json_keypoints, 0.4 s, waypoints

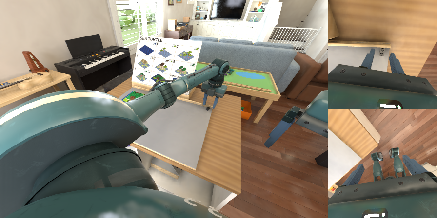R 352 -8 247, 0 0 -100, 0 -100 0, 110. L 609 339 47, 1 -2 -100, 28 -96 2, 42. Base. Head 52 40. Camera 81 67 465, 47 60 -64, 79 -61 0
{"right": {"points": [352.4, -8.3, 367.2, 352.5, 56.8, 247.3, 352.4, -73.2, 247.2]}, "left": {"points": [608.1, 340.7, 167.4, 617.7, 308.8, 48.0, 600.5, 368.7, 46.9]}, "base": [0.0, 0.0, 0.000], "head": [0.910, 0.699]}

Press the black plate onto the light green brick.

{"right": {"points": [352.4, -8.3, 367.3, 352.4, 56.7, 247.3, 352.3, -73.3, 247.2]}, "left": {"points": [605.8, 340.0, 150.4, 611.6, 322.6, 30.7, 602.3, 353.6, 30.1]}}
